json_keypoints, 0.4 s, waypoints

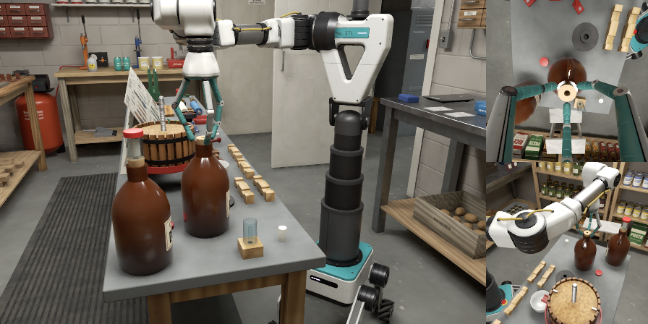R 660 -157 251, 0 0 -100, -42 91 0, 43, tips 0 -28 199, 24 14 200, -23 13 199. Camera 1372 422 508, -79 -51 -33, -54 84 0
{"arm": {"points": [659.8, -156.0, 370.8, 673.0, -184.9, 250.9, 646.6, -128.2, 250.7], "thumb": [0.0, -27.9, 199.2], "index": [24.5, 14.0, 199.5], "middle": [-23.4, 13.2, 199.4]}}

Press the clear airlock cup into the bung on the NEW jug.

{"arm": {"points": [663.6, -140.5, 396.4, 679.2, -174.7, 276.5, 648.2, -107.6, 276.2], "thumb": [0.0, -33.6, 199.1], "index": [28.3, 16.4, 199.5], "middle": [-29.1, 16.3, 199.4]}}
